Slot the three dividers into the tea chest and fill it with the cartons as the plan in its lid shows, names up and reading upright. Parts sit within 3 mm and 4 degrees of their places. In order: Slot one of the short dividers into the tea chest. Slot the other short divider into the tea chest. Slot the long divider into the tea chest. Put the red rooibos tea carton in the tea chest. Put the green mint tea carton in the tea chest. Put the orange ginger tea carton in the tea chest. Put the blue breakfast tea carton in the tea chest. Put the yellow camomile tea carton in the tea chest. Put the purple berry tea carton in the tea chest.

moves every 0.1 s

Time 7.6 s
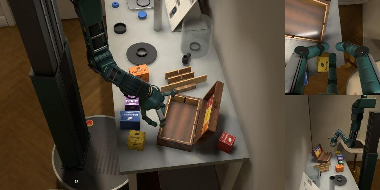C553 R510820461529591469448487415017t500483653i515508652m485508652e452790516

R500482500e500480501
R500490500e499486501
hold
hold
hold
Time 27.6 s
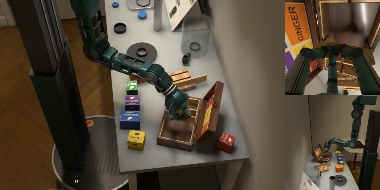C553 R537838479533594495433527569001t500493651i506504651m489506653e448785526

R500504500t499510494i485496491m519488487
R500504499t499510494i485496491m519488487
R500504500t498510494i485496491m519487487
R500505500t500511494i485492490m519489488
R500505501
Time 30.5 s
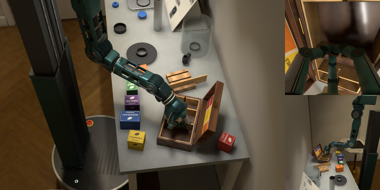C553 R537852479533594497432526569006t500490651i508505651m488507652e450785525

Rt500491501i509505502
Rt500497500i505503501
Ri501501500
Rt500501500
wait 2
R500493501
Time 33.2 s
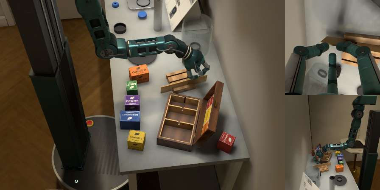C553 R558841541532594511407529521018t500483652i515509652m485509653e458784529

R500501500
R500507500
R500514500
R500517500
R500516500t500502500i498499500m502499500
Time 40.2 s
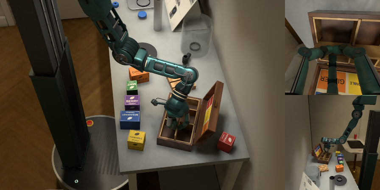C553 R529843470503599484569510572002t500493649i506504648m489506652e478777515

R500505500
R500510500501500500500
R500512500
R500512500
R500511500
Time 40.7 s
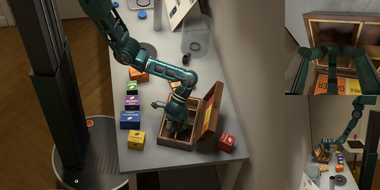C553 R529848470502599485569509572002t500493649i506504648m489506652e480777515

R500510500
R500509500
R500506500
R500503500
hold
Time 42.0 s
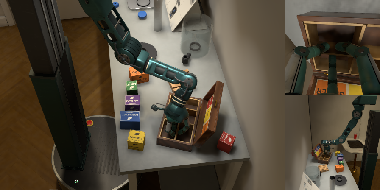C553 R529852470503599485569509572018t500482653i515509653m486508652e481776514

Ri501500500
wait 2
R500492500
R500485500500502498500
R501481499501506494500
R503480499501511489500t500497500i502501500m497502500
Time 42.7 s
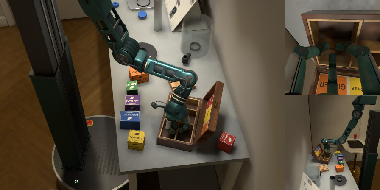C553 R529846470506599486572506569018t500483652i515509652m485509652e478777515

R505479498502518482500t500491500i507504500m492504500
R506479498503523477500t500486500i512507500m488507500
R507477497504526475500t500483500i515509500m485509500
R507476498505527475500t500483500i516509500m484509500
R508475498506527476500t500482500i517510500m484509500
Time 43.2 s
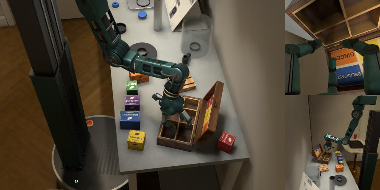C553 R534834469539590481589468532054t500464652i530517653m470518652e468781516

R509475498507527477500t500486500i513508500m487507500
R510474498508527477500t500492500
R510474497509528478500
R512473497510528478500
R513473497511528479500
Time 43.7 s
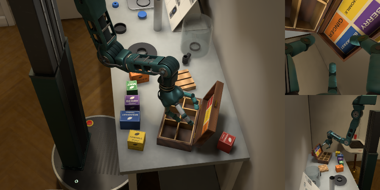C553 R540819467560572466570432480082t500451653i543525653m457525652e463782517

R514473497512529480500
R516474496513529480500
R517474495513529481500
R518474495514528482500
R519473495515528482500
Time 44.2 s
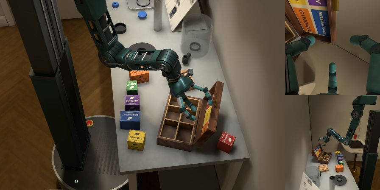C553 R549804465560560448519425436082t500451653i543525653m457525652e465782515

R519473495516528482500
R519474495517528483500
R520473495517528484500
R521473495518528484500
R521473496518528483500
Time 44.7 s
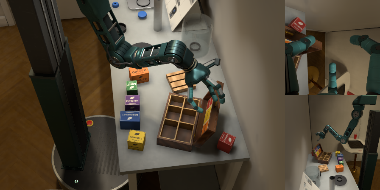C553 R559789462548561437459452422082t500451653i543525653m457525652e475778512

R520473495518528483500
R520473495518527483500
R520472496518527483500
R520472495518527483500
R521473495518527483500
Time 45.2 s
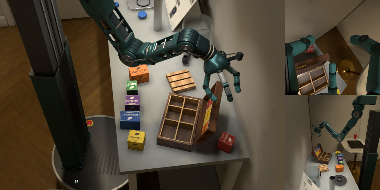C553 R570774459536570438415497448082t500451653i543525653m457525652e487772508

R520474495518527483500
R518476496516525484500
R516479497513521486500
R512484498510516489500
R508488499507512492500
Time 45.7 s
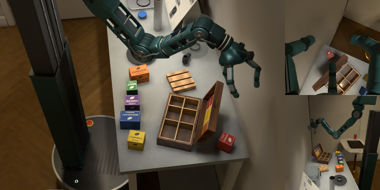C553 R580762457530578445405531491082t500451653i543525653m457525652e497764506

R506491499505509495500
R505493499504507496500
R503496499502504497500
hold
hold
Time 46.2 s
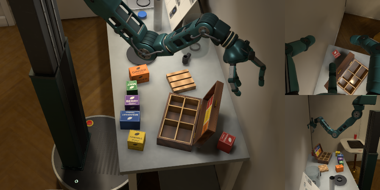C553 R582759456530579446407537503082t500451653i543525653m457525652e500762506

hold
hold
R500501500
R500506500e500506500
R500512500e500513500
R500518500e500518500
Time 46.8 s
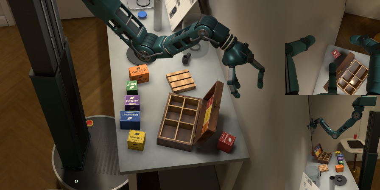C553 R582763456530579446407537503082t500451653i543525652m457525652e500764507

R500522500e499521501
R500526500e498523501
R500524500e499522501
R500520500e500520500
R500519500e500520500
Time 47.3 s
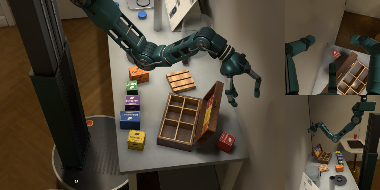C553 R582776456530579446407537503082t500451653i543525652m457525652e499776507

R500520500e500520500
R500521500e500520501
R500519500e500519500
R500519500e501519500
R500518500e501520500
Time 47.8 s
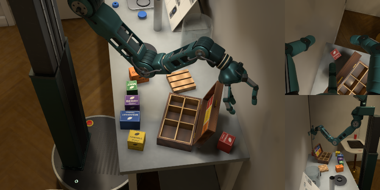C553 R582787456530579446407537503082t500451653i543525652m457525652e499787507

R500520500e501521500
R500520500e500521500
R500521500e500521501
R500519500e501520500
R500516501e502519500
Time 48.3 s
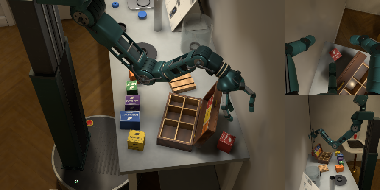C553 R582797456530579446407537503082t500451653i543525653m457525652e500798507

R500509501e503513500
R500503500
hold
hold
hold
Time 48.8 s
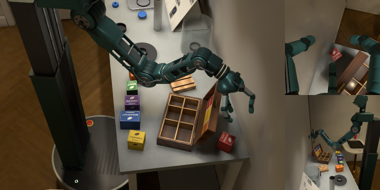C553 R582799457530579446407537503082t500451653i543525652m457525652e500802506

hold
R498505491503501501500
R497511480506502502500
R499517466510505506500
R502523458512507509500
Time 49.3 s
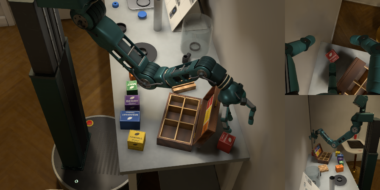C553 R581805446522586454405530512082t500451653i543525652m457525652e502798501

R504535461510508508500
R504547471507508507500
R500552489510509510500
R495549506514508514500
R496538526509499518500
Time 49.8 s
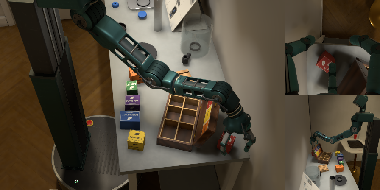C553 R580830439496596472405504529082t500451653i543525652m457525652e508787492

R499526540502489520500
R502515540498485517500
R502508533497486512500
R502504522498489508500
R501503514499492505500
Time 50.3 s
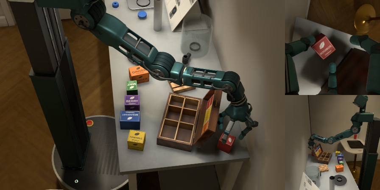C553 R580836456480592465402481507082t500451653i543525653m457525652e513784501

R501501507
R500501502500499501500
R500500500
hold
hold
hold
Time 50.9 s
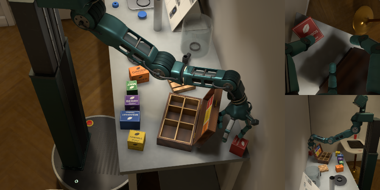C553 R580836457479591465402479505082t500451653i543525653m457525652e514784502

R499499491500505497500
R498498480501510493500
R497494466501516488500
R496489455500518485500
R497481449497513484500
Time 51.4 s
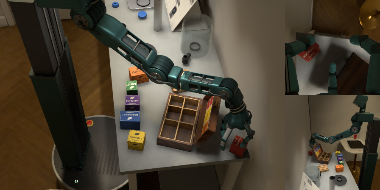C553 R579834444487594469403495525082t500451653i543525653m457525652e511784495

R498473451494505486500
R498463461491498489500
R498454469490494490500
R493452473493497490500
R488452472496503491500
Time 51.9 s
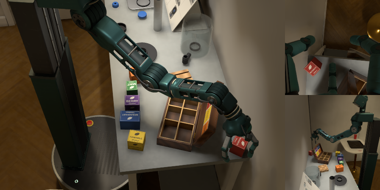C553 R578812423508590457405520524082t500451653i543525653m457525652e505785487

R488453473496505497500
R490455476496504503500
R493463481497504506500
R495472486498504506500
R496480490499504505500
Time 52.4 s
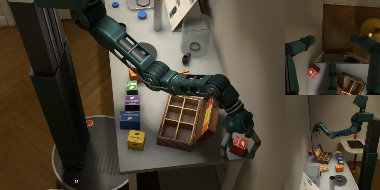C553 R573791411502588452407519531082t500451653i543525653m457525652e508773480

R497486493499503504500
R498493497
hold
hold
hold
hold
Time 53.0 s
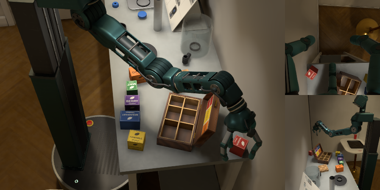C553 R572787409497587451407516533082t500451653i543525653m457525652e510768479

R500503500
R500507500e500507500
R500513500e501513500
R500518500e501518500
R500522500e500520500
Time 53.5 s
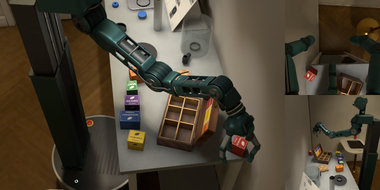C553 R572794409497587451407516533082t500451653i543525653m457525652e509774479

R500524500e499521501
R500520500e500518500
R500516500e501516500
R500516500e501517500
R500518501e500519500
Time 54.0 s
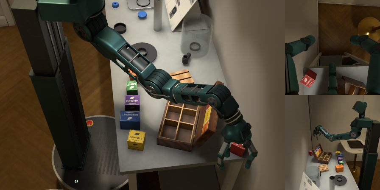C553 R572805409497587451407516533082t500451653i543525653m457525652e509784479

R500518501e500518500
R500516500e500516500
R500516500e500516499
R500518500e500517499
R500516500e501516500
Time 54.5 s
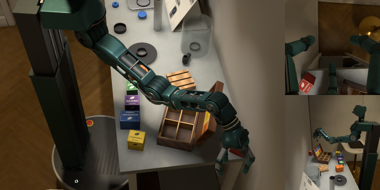C553 R572814409497587451407516533082t500451653i543525653m457525652e509793479

R500516500e501517499
R500518500e501519500
R500520500e500520500
R500520500e500519500
R500518500e500518500
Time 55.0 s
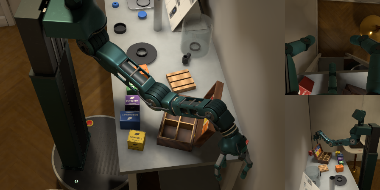C553 R572824409497587451407516533082t500451653i543525652m457525652e509804479

R500518500e500518500
R500517500e500518500
R500519500e500519500
R500519500e500519500
R500517501e501518500
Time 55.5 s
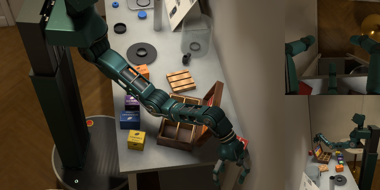C553 R572835409497587451407516533082t500451653i543525653m457525652e509814479

R500512501e501515499
R500506500e501509499
hold
hold
hold
hold
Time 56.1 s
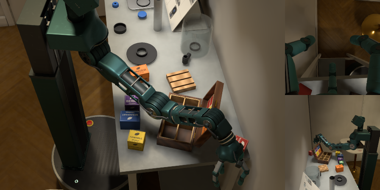C553 R572837409498587451407516533082t500451653i543525653m457525652e510818479

hold
R501498499497495502500
R502495497493488505500
R503491495488481508500
R505488494485476510500
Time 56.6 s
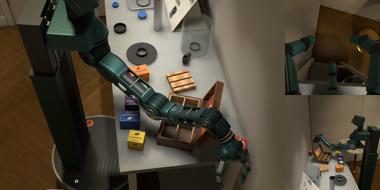C553 R573834407502580440401510510082t500451653i543525652m457525652e509820479

R506488493483473513500
R507488493481471514500
R508489493481471515500
R509490493480472515500
R509491494480472515500
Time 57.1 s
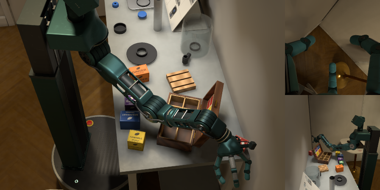C553 R578827403521557420411477461082t500451653i543525652m457525652e506823478

R509492495480472515500
R510493496480472514500
R510495497479472513500
R510497499478472513500
R510498501478472513500
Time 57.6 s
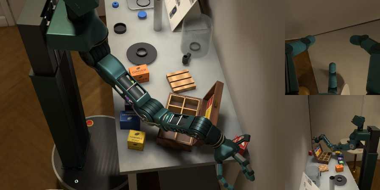C553 R584824401552534421450438440082t500451653i543525653m457525652e503825475

R511499503478472512500
R510500504478472511500
R509502506477473510500
R509502509476473509500
R508503511476472509500
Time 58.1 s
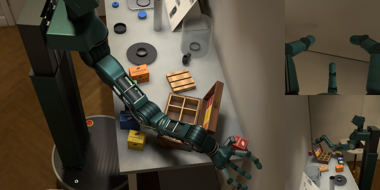C553 R591824405582518446493409460082t500451653i543525653m457525652e500825473

R507503512476472508500
R506504514476472507500
R505505516476472506500
R504505517476472506500
R503505519475472505500
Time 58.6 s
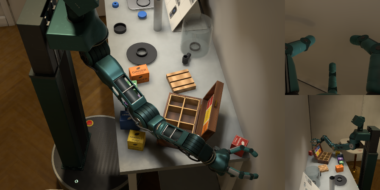C553 R594826415598514488515401507082t500451653i543525653m457525652e498824469

R501505520476472504500
R499506521476472504500
R498506521476471504500
R497505521476471504500
R496505522476471504500
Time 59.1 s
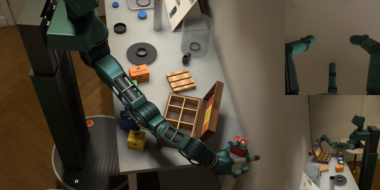C553 R593830427591526532504417555082t500451653i543525653m457525652e499818467

R496506523477471503500
R496505523477471503500
R496505523477471504500
R497504524477471504500
R499504525477471505500
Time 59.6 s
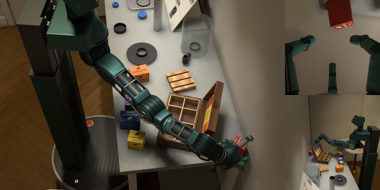C553 R590833441562552559470446579082t500451653i543525653m457525652e503808467

R502504524478474506500
R506504524480478507500
R507503520484483506500
R506502516488488505500
R505502511490492504500
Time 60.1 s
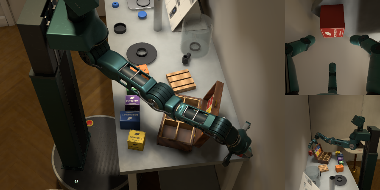C553 R592836452535575556448466578082t500451653i543525653m457525652e511797473

R504501508493495503500
R503500505496497502500
hold
hold
hold
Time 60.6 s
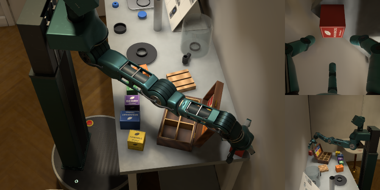C553 R593836453531579553445469578082t500451653i543525653m457525652e513794476

R501508502
R502515504t500503500i498499500m502499500
R504517506t500505500i496497500m504498500
R504515507t500505500
R503512506t500501500i498499500m502499500
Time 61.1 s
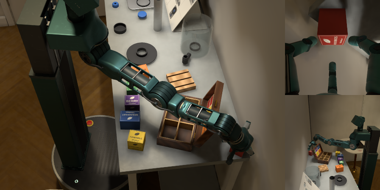C553 R595843456531579553445469578075t500455653i540523653m460523652e514800477

R502509504t500505499i493496499m507496499
R501504502t500501500i498499500m502499500
Rt500506499i493496499m507496499
R500500500t500499500i502501500m498501500
Rt500502500i498499500m502499500
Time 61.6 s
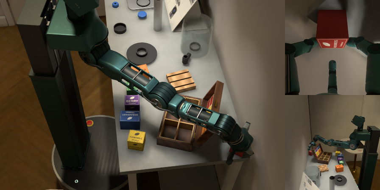C553 R595845457531579553445469578066t500458652i536521652m465520652e514802478

Rt500499501i500500501m503498501
Ri500500501
Rt500499500
Rt500502500i498499500
Rt500507499i492495498m506497498
Rt500502500i497499500m502499500
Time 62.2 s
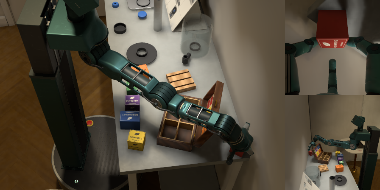C553 R595845457531579553445469578061t500459653i535520653m469518652e514801478

Rt500502499i497498499m502499499
Rt500506499i492495498m506497499
R500500500t500511497i486492496m511493496
Rt500512497i485492496m512493496
Rt500513497i485491496m509495497
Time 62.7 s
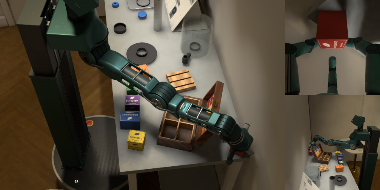C553 R595845457531579553445469578051t500461652i533519652m480512649e514801478

hold
hold
Ri485491495
R500499500
R498495497
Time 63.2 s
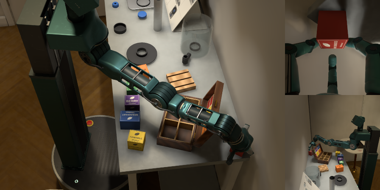C553 R595845456531579553445469578047t500461652i533519652m484509648e514801478

R496489493
R492482488
R490475483499500499500
R489468476497501497500
R488461472495501496500
